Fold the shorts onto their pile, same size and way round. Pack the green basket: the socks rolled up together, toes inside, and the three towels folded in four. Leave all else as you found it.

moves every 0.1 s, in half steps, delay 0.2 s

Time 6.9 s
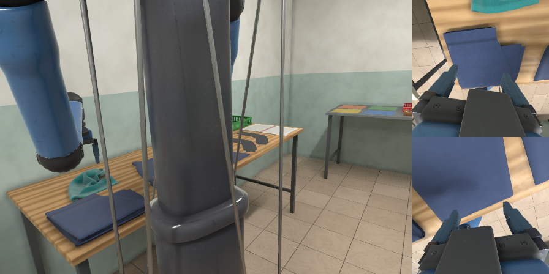C515 R480604528500600500583500555094e504547452 L383582465500600500583500555094e411546393

hold
B501499499
B504496497
B509492495
B513488492
B517484490
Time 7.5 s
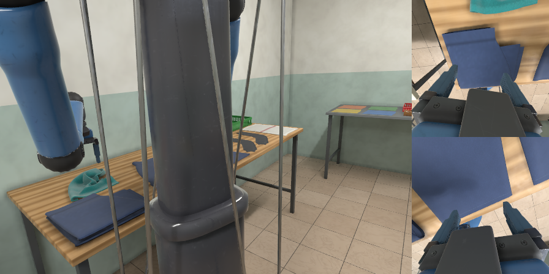C515 R482604530500600500584500555094e505547454 L384582467500600501584500555094e412546396

B521480487
B525477485
B527475483
B529473482
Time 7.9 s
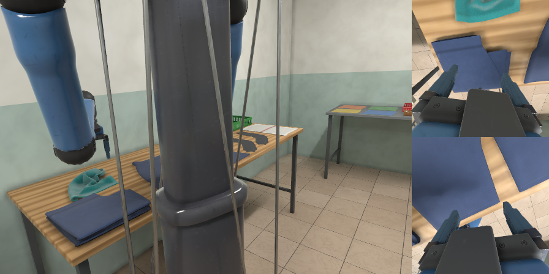C515 R490604542500600500586500551094e510547465 L390582484500600500586500551094e415546411

B531471481
B533469480
B533468478
B534467478
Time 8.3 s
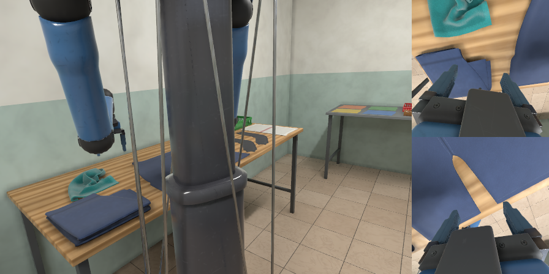C515 R503604560500600500589500546094e519547482 L400582507500600500589500546094e420546433

B534467478
B534468479
B533469480
R499498498 B531471481
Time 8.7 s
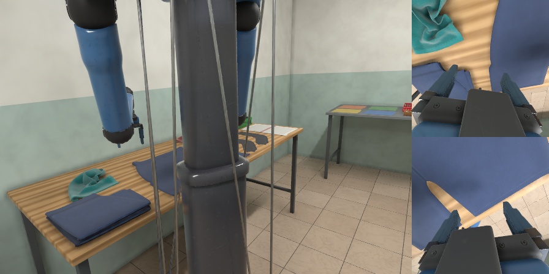C515 R518604577500600500591500541094e527547495 L411582530500600500591500541094e426546452

B528473482
B526476483
B524478485
B520481487
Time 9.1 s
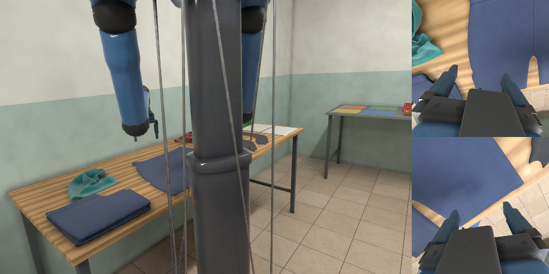C515 R533605592500600500594500535094e538547511 L424582552500600500594500535094e435546474

B516485490
B513489492
B509492495
B504496497
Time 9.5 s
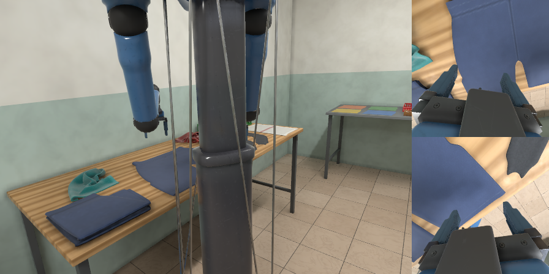C515 R544605602500600500595500532094e547547522 L433582567500600500595500532094e442546490

hold
hold
hold
hold
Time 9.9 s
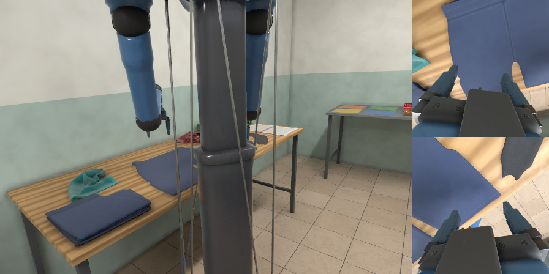C515 R545604603500600500595500531094e548547523 L434582568500600500595500531094e442546491

hold
hold
R500506500 L500506500
R499518498e500518500 L499518498e500518500
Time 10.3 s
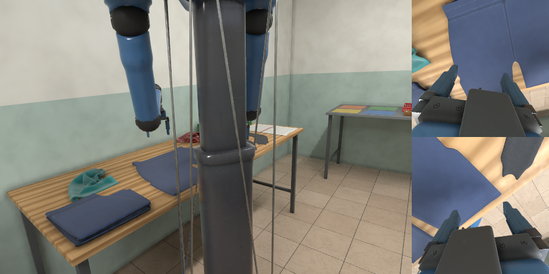C515 R545604603500600500595500531094e547547523 L434582568500600500595500531094e442546491

R499534498e500536500 L499534498e500536500
R499544498e500544500 L499544498e500544500
R501544502e500542500 L501544502e500542500
R501536502e500542500 L501536502e501540502
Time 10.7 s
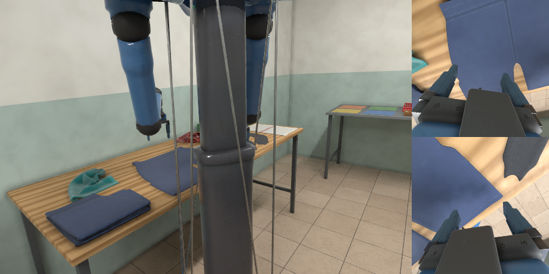C515 R545610603500600500595500531094e548551523 L434588568500600500595500531094e442550491

R500520500e500528500 L500518500e501528502
hold
hold
hold
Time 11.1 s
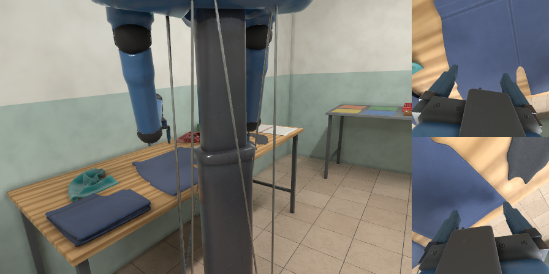C515 R545617603500600500595500531094e547559523 L434594568500600500595500531094e442558492

hold
hold
B497504500
B492513500
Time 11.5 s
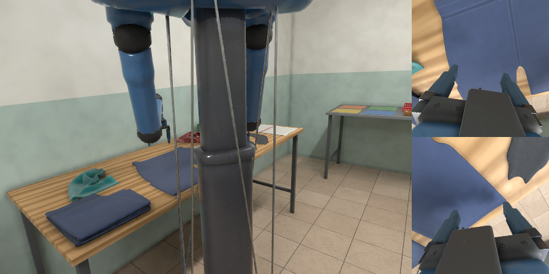C515 R545616603500600500595500531094e547559523 L434594568500600500595500531094e442558491

B485523500
R495492493 B481529500
B481530500
B485524500
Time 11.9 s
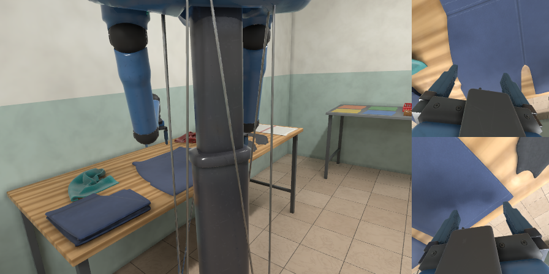C515 R539617596500600500595500531094e541559515 L428594561500600500595500531094e436558484

B492512500
hold
hold
L510502509
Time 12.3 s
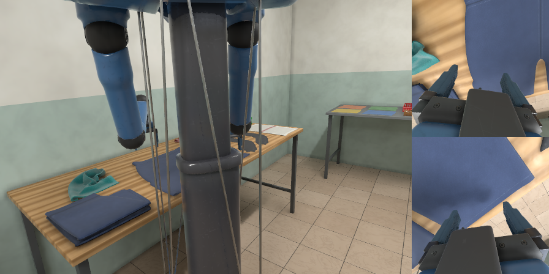C515 R532615588500600501595499531094e536559509 L421594552500600501595499531094e431558477

hold
hold
hold
hold
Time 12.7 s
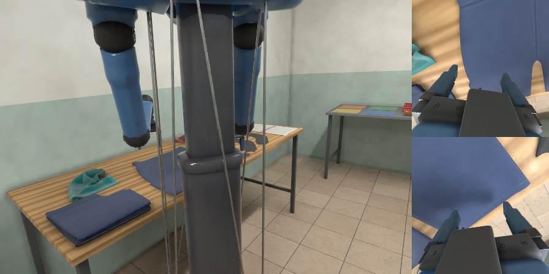C515 R534617590500600500595500531094e537559510 L424594555500600500595500531094e432558478

hold
hold
R492500490500498500500 L499502509500496500500
R478494476500494500495 L492502512501492502495
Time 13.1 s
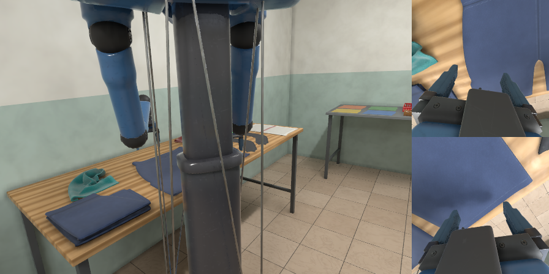C515 R534616589500600500595500531094e536559509 L423594554500600500595500531094e431558478

R462488461500490500500 L485502516503488501500
R451486448500488500490 L481504524503486501490
R443488438500486500500 L480508533503482503500
R438490431500484500495 L480512537503480503489
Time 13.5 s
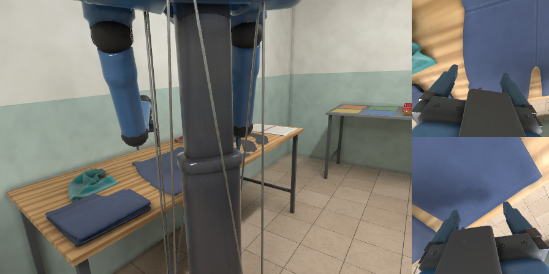C515 R526614581500600500593500537084e535561502 L420595558499600501592500539090e430557481

R437492429498484501500 L480512537503480503500
R437492428498484501495 L478512534503482503495
R436492426500484500500 L478514532503482503500
R436494426500486500495 L479516529504482505496
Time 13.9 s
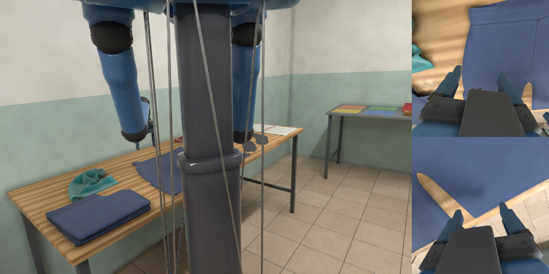C515 R512612566500600500587500549074e534564489 L416598566496600503585502552074e429554487

R436498426499486503500 L478516527506484504500
R439500427499484503496 L480516527505486502496
R440500424498484501500 L480516527505486502500
R439502422498484501496 L477518525506486504496
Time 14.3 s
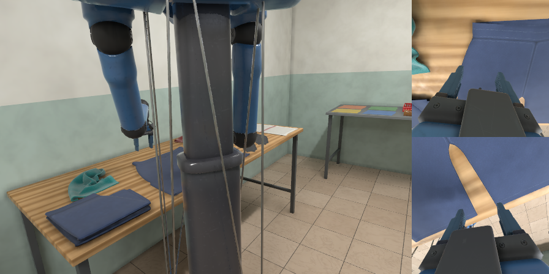C515 R499612549500600501581500559065e536565479 L411602573493600505578502563066e427551491

R439504422498484501500 L475520524506486504500
R441506422499484503496 L477522524506486504496
R440508420501484502500 L477524524507488506500
R440508420500484500497 L479524523506490504496
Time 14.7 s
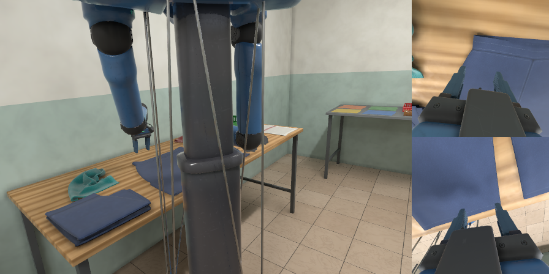C515 R487612534500600500574500567057e539565475 L406606577490599508571502570058e426549494

R441510422498486501500 L482526520506490504500
R442514424498488501496 L485528516506490504496
R441516426498492501500 L488532509
R442516430499496503500 L491532505503496501500
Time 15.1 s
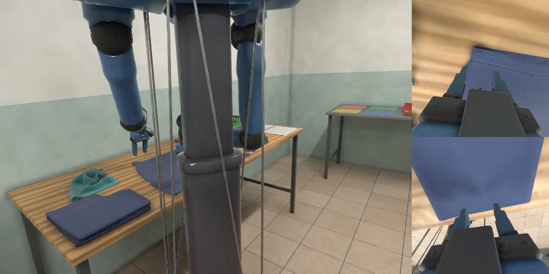C515 R474614516500600501566499575050e542565474 L402611582486598511565501576050e425547497

R450522440499498503500 L497530503
R459526453 L501528502
R471522468 L502522499
R482516481 L502514499
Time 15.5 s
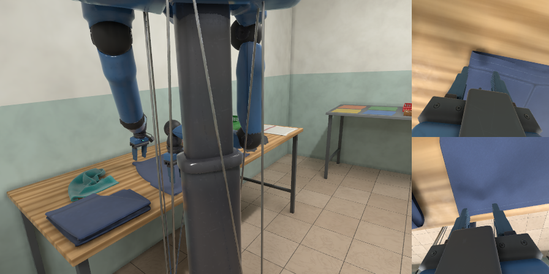C515 R462619501500600500564500577050e538565477 L400619584485598512563500578050e424545500

R492508490 L500506500
hold
hold
hold
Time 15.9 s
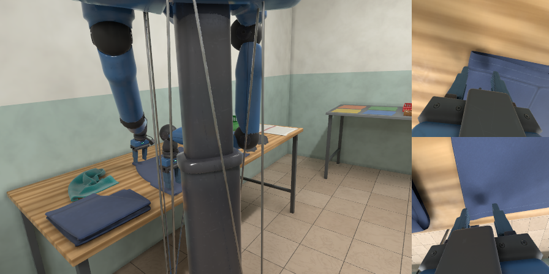C515 R460621498500600500564500577050e537565477 L400622583485598512563500577050e424544500

hold
hold
R497500499 L499500498
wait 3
R500502500 L500502500
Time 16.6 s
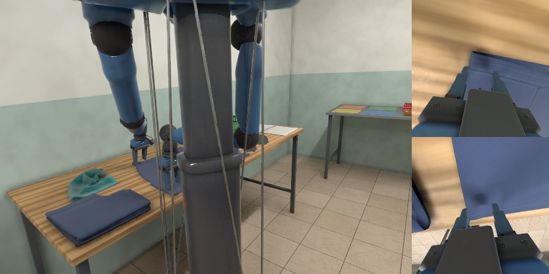C515 R459621498500600500564500577050e537565477 L400621583485598512563500577050e424545500

R500506500 L500506500
R499512498 L500510500
R499516496 L500512500
R497518497 L499516498
R497520497 L499518498
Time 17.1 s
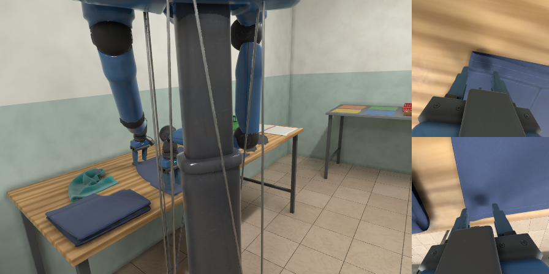C515 R459623498500600500564500577050e537565477 L400623583485598512563500577050e424544501

R497518499 L499516498
R499514498 L500514500
R499510498 L500510500
R499506498 L500506500
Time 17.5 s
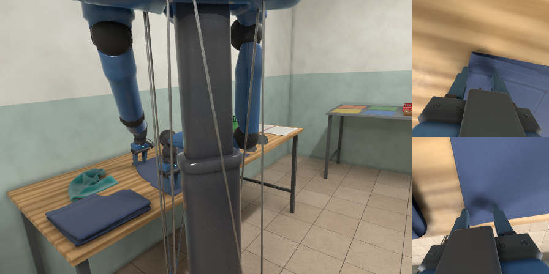C515 R459628497500600500564500577050e536565477 L400627583485598512563500577050e423543502

hold
hold
R503504501499500498491 L500504500500500500492
R503504503498500501490 L503504501500500500490
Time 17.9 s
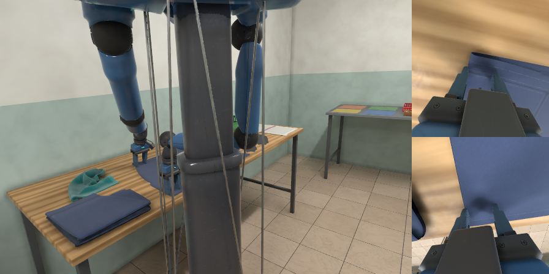C515 R459628497500600500564500577050e536565478 L400627583485598512563500577050e423542503

R503504503498500501500 L503504503
R506504504 L503506503498500501490
R506504504500500500490 L503504503
R504504505500500500490 L503504501500500500490
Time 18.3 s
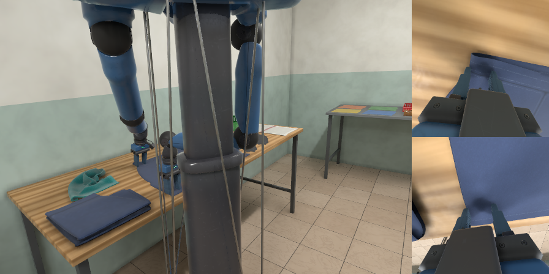C515 R459628497500600500564500577041e537565477 L401627584485598512563500577035e423542503

R503504503497500499495 L501506504500500500490
R505504502499500498490 L501504502500500500496
R505504502 L503504501
R505504502500500500494 L503506501500500500494
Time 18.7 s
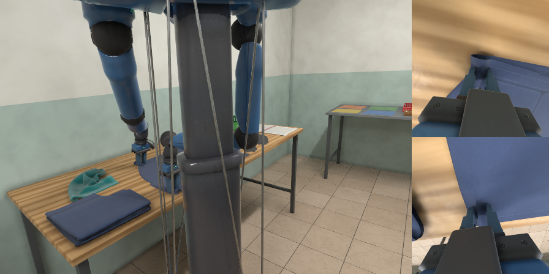C515 R460628498500600500564500577021e537565477 L401627585485598512563500577021e424541504

R506504504 L503504503
R506504504498500501494 L501504502498500501494
R506504504 L501506504
R506506504499500498497 L501506504500500500496
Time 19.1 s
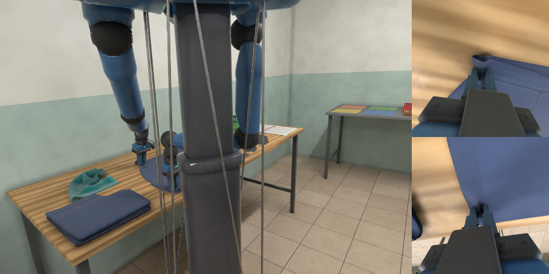C515 R460628499499600500563500577010e537565477 L402627585485598512563500577011e424540505

R506506504 L501504504
R506506504 L501506504
R506506504 L503506503
R506506504 L503506503
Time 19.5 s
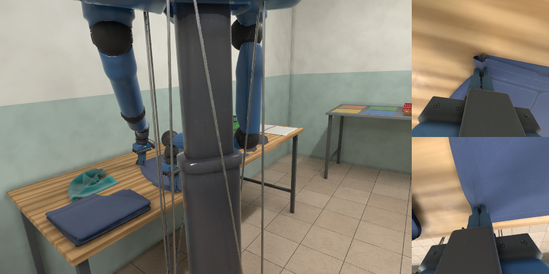C515 R461628500499600500563500577006e537565477 L402627585485598512563500577007e424539506

R506506504
hold
hold
hold
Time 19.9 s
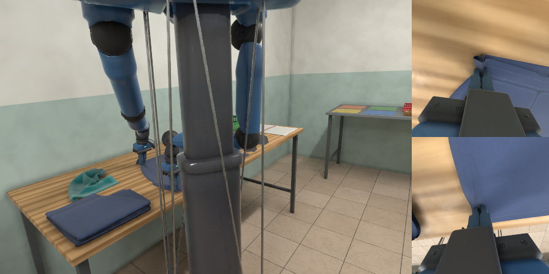C515 R461628500499600500563500577006e538565477 L403627586485598512563500577007e424539507

hold
R505496502500502500500 L501500502
R506486504500502504500 L503496503501502502500
R507474506500502506500 L504488505
R508462505501504508495 L504480505501504502500
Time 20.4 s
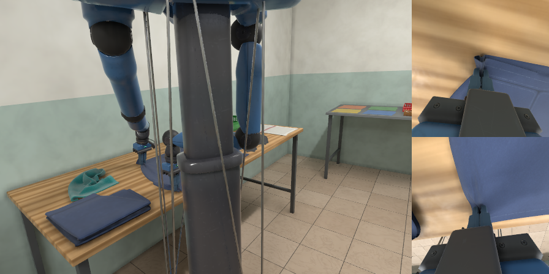C515 R461627501498600500564501577005e539565477 L403627586485598512564501577007e424539506

R509452507500506511500 L504474505501506502500
R508446510500506513500 L505470507503506503500
R511448511500506513500 L507470508501504504500
R511448513499504513500 L507472508501504502500
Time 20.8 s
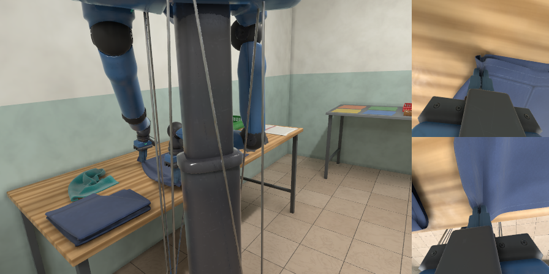C515 R463617503490599501566506574004e544565475 L404622588484598513567501574007e425542504

R514450516499504513500 L507472512501506502500
R514452516500506513500 L508474510501506504500
R515452518501508515500 L509472512501506504500
R516452520499508515500 L511472511499506503500
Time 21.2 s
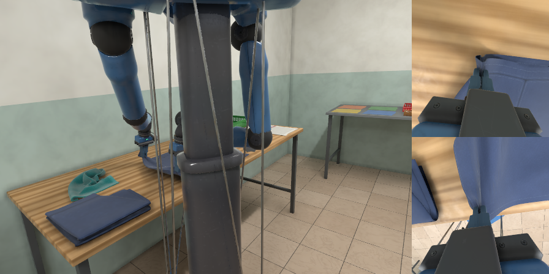C515 R466605506479598501568514572003e549564472 L406616590482597515570502572007e427542503

R518454521497506514500 L510470515499506503500
R520454525499506513500 L510474515501506504500
R522456526499506513500 L512474515501506504500
R522458526499506513500 L514474514501508502500
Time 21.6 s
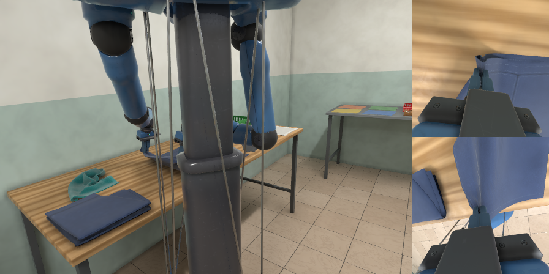C515 R470595511468595501570522568003e552563467 L408610593481597515573504568007e428541505

R520464525499506513500 L512478515501506502500
R518470519498506511500 L509482514499504503500
R514480514498504507500 L507488508498504501500
R508488510500502504500 L504492505
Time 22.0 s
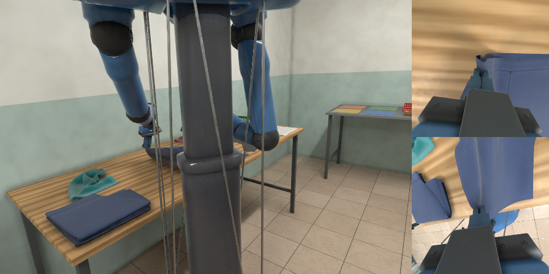C515 R475587516459591502570530565003e552563463 L411605596480597516576505565007e429539507

hold
R500498500
hold
hold
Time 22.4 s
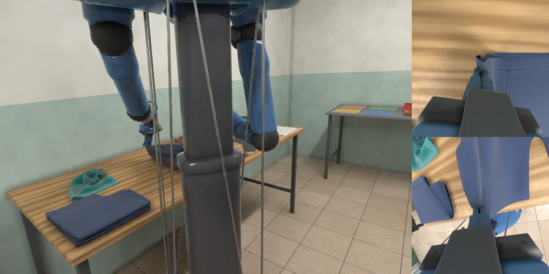C515 R476585518457590502570532564003e551563462 L411604596480597516576505564007e429538508

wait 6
B501497502
B503490505
B506481510
L503500503501500502500 B508472514
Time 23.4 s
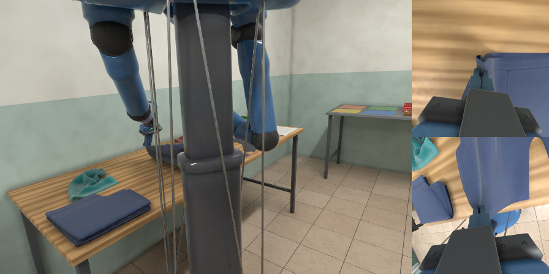C515 R476585518458591502570531565003e552563464 L411604597480597516576505565007e430538509

B511464518
B513457521
B516452524
B518447527
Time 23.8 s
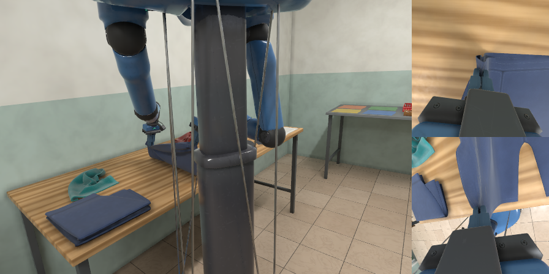C515 R484585525458591500567531568003e560563472 L415604600479597515573505568007e437539512

B519442530
B520439532
B521437533
B521436533
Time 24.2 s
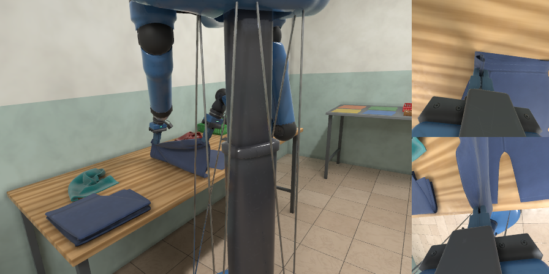C515 R497585540458591496561531573003e577563492 L422604609478597513567505574007e451539522

L501500502 B521435533
B521436532
B521439531
B519442530
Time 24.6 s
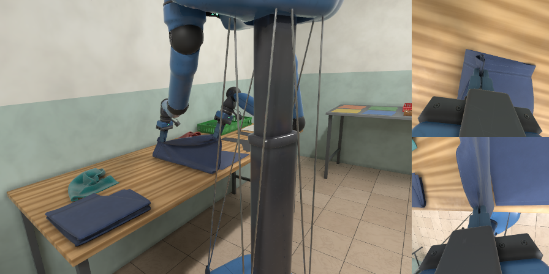C515 R511585558458590492553532579003e595563519 L430604619476597511559505581007e467538536

B517447528
B515452524
B514458521
B511465518
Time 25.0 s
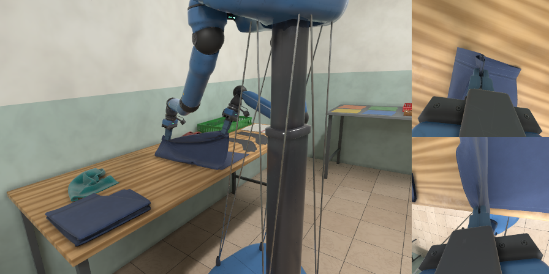C515 R522585576459590488546532583003e609563545 L435604629475597508551506586007e480538550

B508473514
B506481510
B503489506
hold
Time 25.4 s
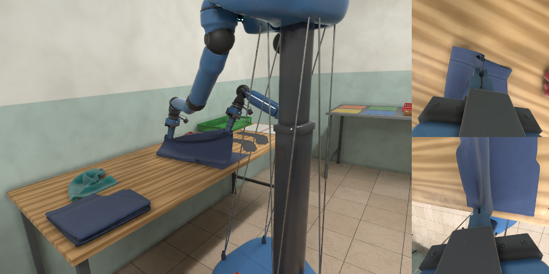C515 R527585587460590486541532585003e618563564 L438604636475597507547506588007e488538560

hold
hold
hold
hold
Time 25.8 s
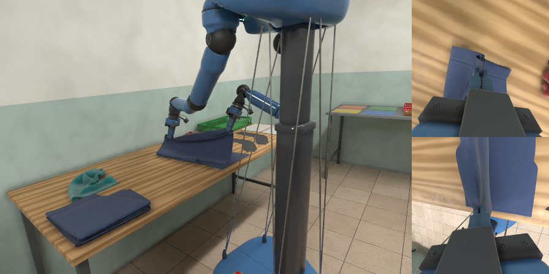C515 R527585587460591486541531586003e618563564 L438604635475597507546505588007e488538560

hold
hold
hold
hold
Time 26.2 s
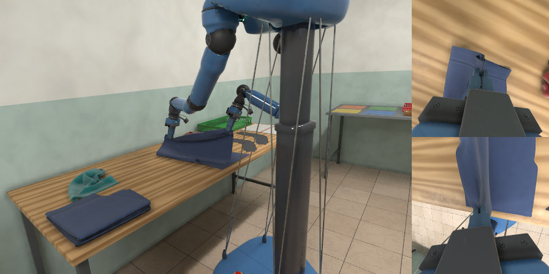C515 R527585587460590486541532586003e618563564 L438604636475597507546505588007e488538560

hold
hold
hold
hold
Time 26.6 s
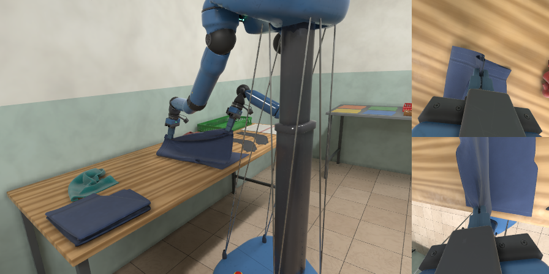C515 R527585587460591486541532586003e618563564 L438604635475597507546505588007e489538560

hold
hold
hold
hold
hold
